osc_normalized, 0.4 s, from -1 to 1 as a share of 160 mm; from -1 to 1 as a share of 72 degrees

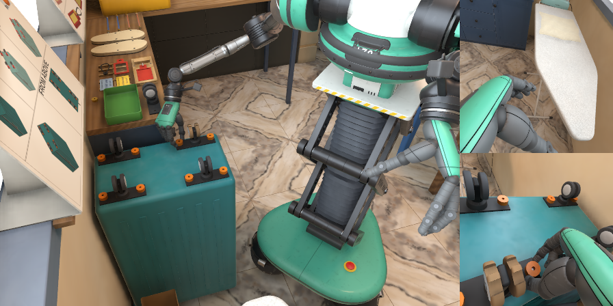R 289 -503 732, -4 24 -97, 99 13 0, 13, tips 15 27 125, 15 66 126, 6 43 74, -10 40 66, -21 39 59. L 483 212 1109, 59 -40 -70, -36 -91 21, 96, tips 15 12 123, 21 -106 124, 4 -106 125, -13 -107 122, -28 -104 102. Base. Camera 944 231 1568, -58 -45 -68, -60 80 -2

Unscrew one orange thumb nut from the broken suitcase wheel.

[0.002, 0.000, -0.003, 0.001, 0.000, 0.115, 1.00, 0.002, 0.045, -0.013, 0.005, -0.038, -0.011, 0.000, 0.000, -0.010, 0.000, 0.000, -0.010, -0.001, 0.003, -0.006, 0.000, 0.000, 0.000, 0.000, 0.000, 0.000, -1.00, 0.000, 0.000, 0.000, 0.000, 0.000, 0.000, 0.000, 0.000, 0.000, 0.000, 0.000, 0.000, 0.000, 0.000, 0.000, 0.000, 0.000, 0.000]
